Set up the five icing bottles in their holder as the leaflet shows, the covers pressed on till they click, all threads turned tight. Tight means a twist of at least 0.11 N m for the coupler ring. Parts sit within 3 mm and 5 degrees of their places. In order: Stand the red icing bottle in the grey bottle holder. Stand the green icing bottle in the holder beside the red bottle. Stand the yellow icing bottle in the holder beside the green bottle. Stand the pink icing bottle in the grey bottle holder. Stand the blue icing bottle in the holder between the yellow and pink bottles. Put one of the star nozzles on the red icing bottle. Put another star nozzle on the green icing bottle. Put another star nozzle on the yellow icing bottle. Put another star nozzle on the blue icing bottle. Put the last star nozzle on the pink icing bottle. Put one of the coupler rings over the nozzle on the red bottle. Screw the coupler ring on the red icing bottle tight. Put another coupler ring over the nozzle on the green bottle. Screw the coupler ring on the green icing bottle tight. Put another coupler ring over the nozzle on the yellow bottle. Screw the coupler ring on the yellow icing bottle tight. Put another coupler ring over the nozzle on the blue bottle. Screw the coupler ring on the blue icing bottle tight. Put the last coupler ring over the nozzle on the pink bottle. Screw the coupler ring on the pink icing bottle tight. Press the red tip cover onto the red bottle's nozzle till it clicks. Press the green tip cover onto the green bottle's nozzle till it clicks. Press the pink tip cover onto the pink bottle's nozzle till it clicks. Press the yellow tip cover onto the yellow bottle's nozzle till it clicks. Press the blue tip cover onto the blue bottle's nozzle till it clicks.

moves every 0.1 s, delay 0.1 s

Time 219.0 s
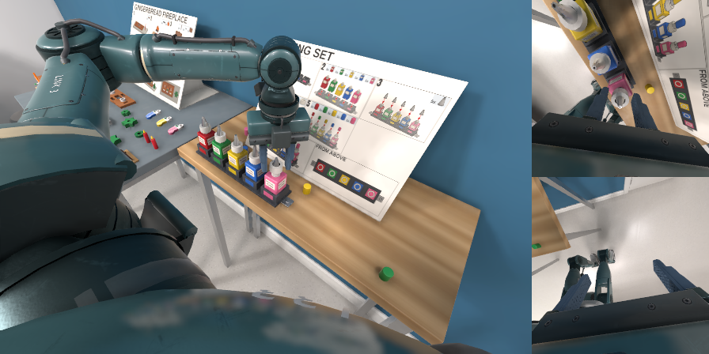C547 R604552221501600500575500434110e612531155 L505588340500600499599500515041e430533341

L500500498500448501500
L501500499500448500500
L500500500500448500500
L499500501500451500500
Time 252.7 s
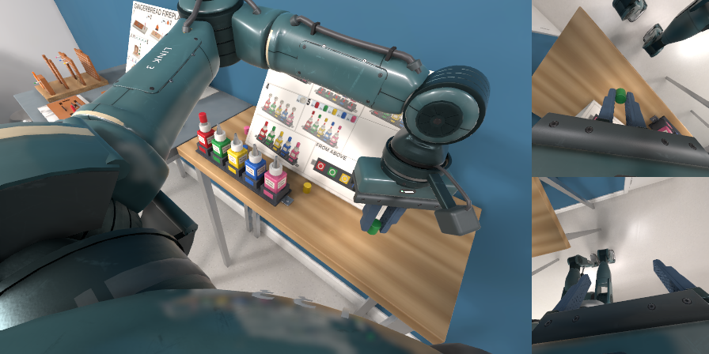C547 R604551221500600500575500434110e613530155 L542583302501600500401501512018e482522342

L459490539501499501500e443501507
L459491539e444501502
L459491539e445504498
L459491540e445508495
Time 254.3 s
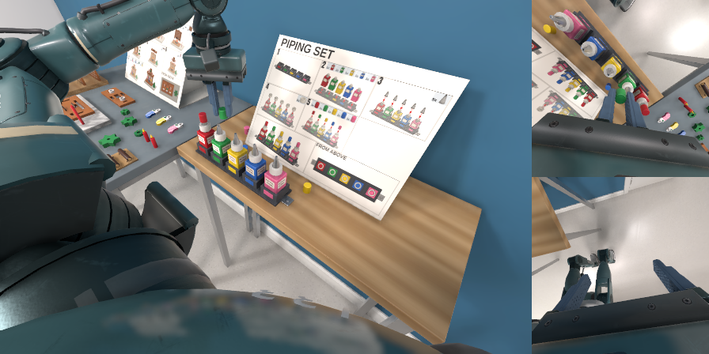C547 R604551221500600500575500434110e613530155 L473570367501600499401501511018e412535330

L492515508
L498506503
hold
hold
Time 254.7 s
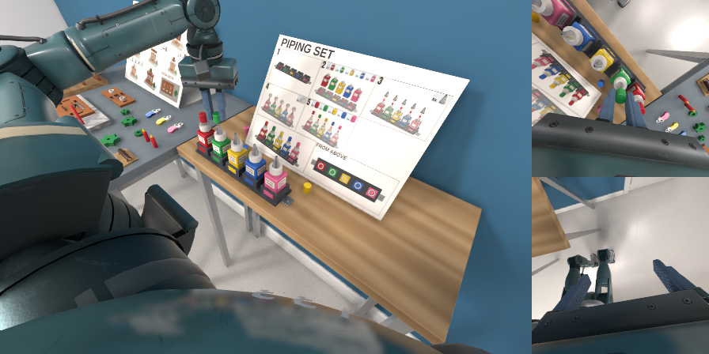C547 R604551221500600500575500434110e613530155 L470575370501600500401501512018e410537328

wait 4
L501500500
hold
hold
hold
L499507499
L498515499500500501500
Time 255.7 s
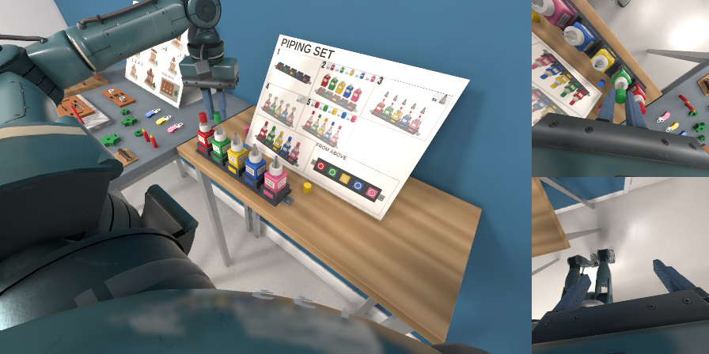C547 R604551221501600500575500434110e613530155 L470575370501600500401501512018e410537329

L498517499
L499514500
L500512500
L500512500
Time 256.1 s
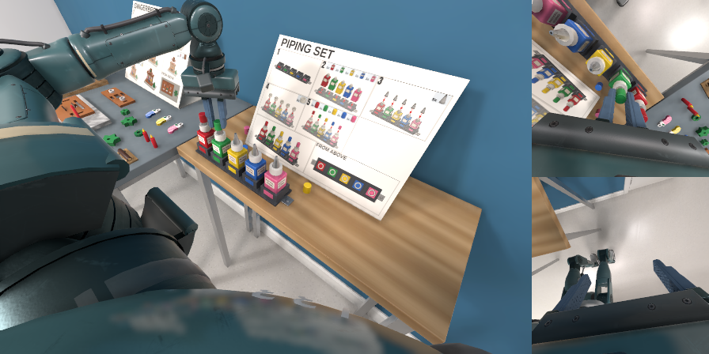C547 R604551221500600500575500434110e613530155 L470581370500600500401500511018e409538328

L499515499
L499518499
hold
hold
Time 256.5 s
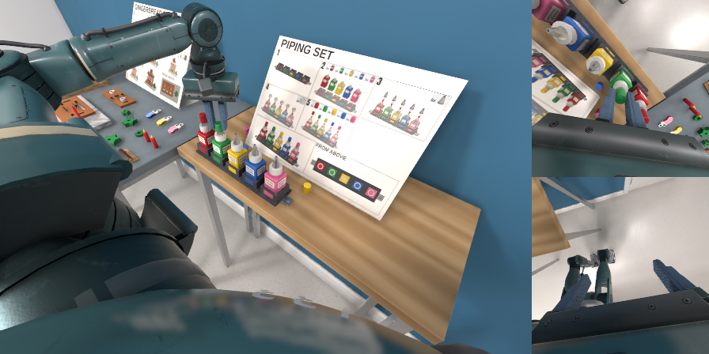C547 R604551221501600500575500434110e612530156 L470582371500600502401500511018e409538329

L499510498
L499504498
L499503498
L499502499
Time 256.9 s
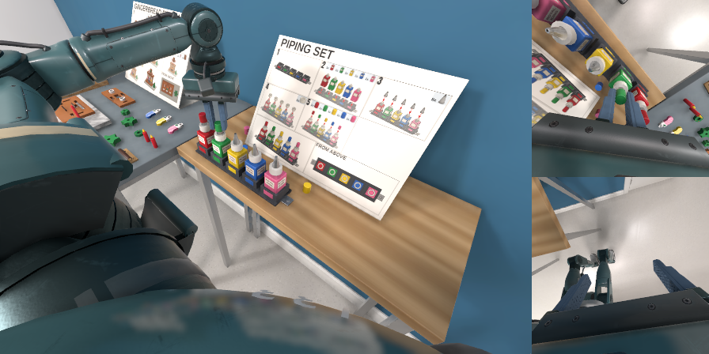C547 R604551221500600500575500434110e612530155 L470582370500600501401500511018e409538328

hold
hold
L500501499499501500514
L500499499
L500490502
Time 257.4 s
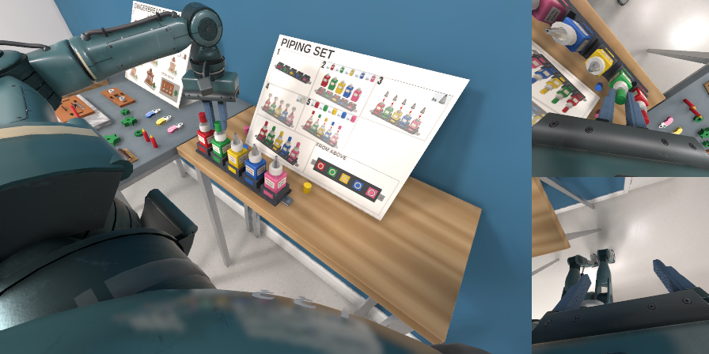C547 R604551221500600500575500434110e613530155 L470582370500600500401500512022e409538328

L501482508
L503487521
L504499533500499501500e519491513
L504507539498495501500e523489516
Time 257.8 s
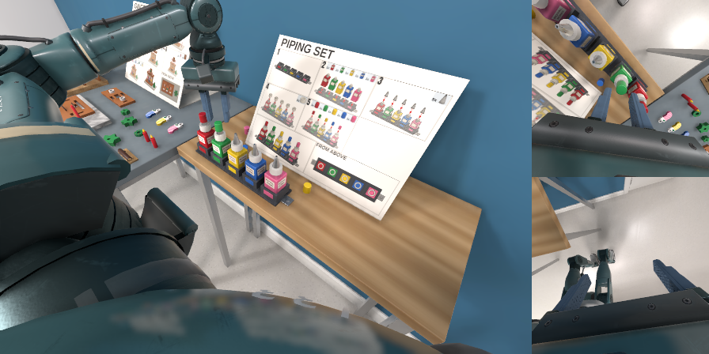C547 R604551221501600500575500434110e613530155 L470577374501600500401501512032e411537330

L504507538496491500500
L504507531494488500500
L504507525493485500500
L505506521493483500500
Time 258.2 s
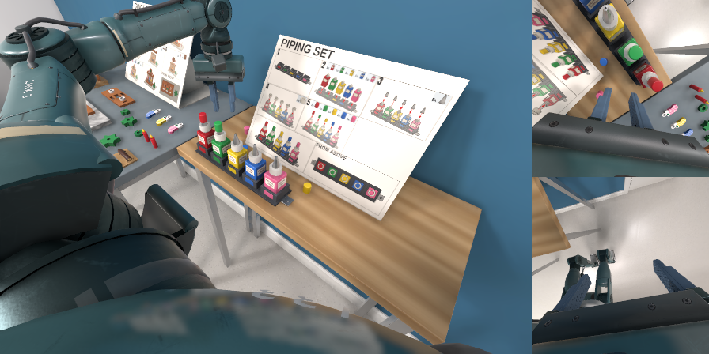C547 R604551221501600500575500434110e613530155 L472580389500600494400500501032e422533337

L505507520492483499500
L507508519492483498500
L508509519493483498500
L511510516493483498500
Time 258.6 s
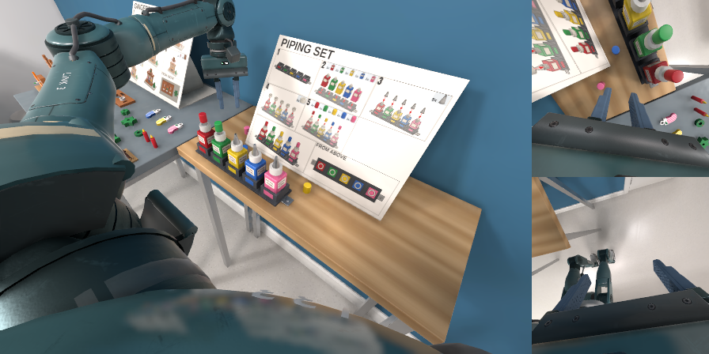C547 R604551221501600500575500434110e613530155 L474583397505598482403501477032e434533342

L513512512493483497500
L515515506493483497500
L516517501493483496500
L514519498493483496500
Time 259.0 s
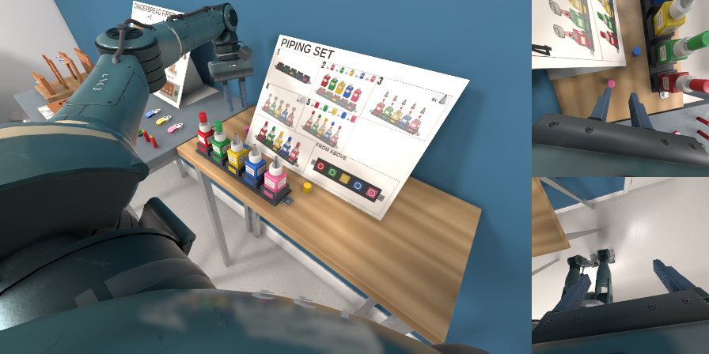C547 R604551221501600500575500434110e613530155 L480587402514595474411500454032e447536346

L510520498494484496500
L506521499495487496500
L504518500497490497500
L502511500498495498500
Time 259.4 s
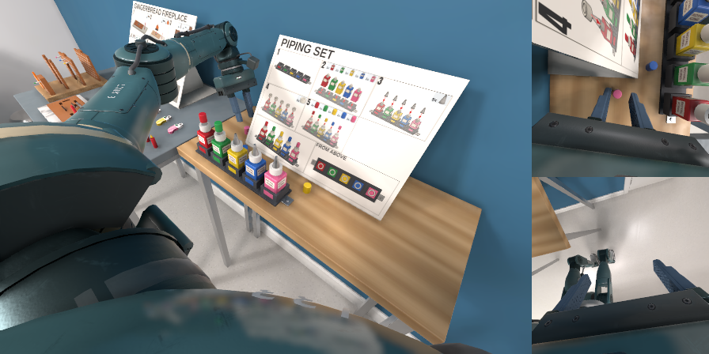C547 R604551221500600500575500434110e613530155 L484596402526592470424500435032e450541347

hold
L500501500500500500500
L500500500
hold
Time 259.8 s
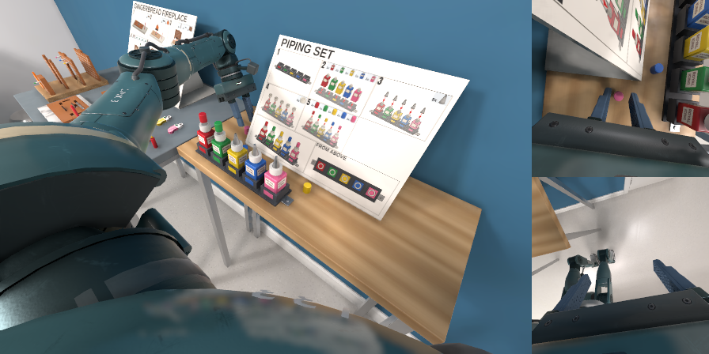C547 R604551221500600500575500434110e613530155 L485598402529591469427500432032e450543347

L499501500
L499509500501500500500
L499517500
L499519501501500501500
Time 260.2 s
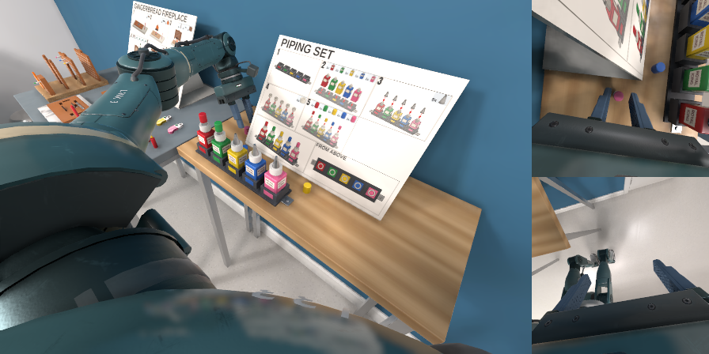C547 R604551221500600500575500434110e613530155 L485601402529591470427501431032e449544346

L500516501
L500509500
Le500497500
hold
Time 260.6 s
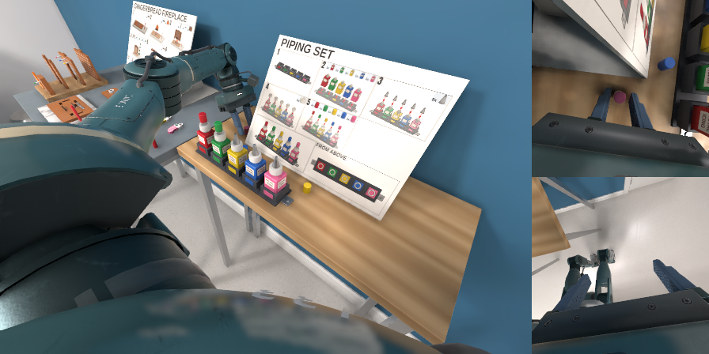C547 R604551221500600500575500434110e613530155 L484606402528591471427500431032e450547346

hold
hold
L500500500500500500468
hold
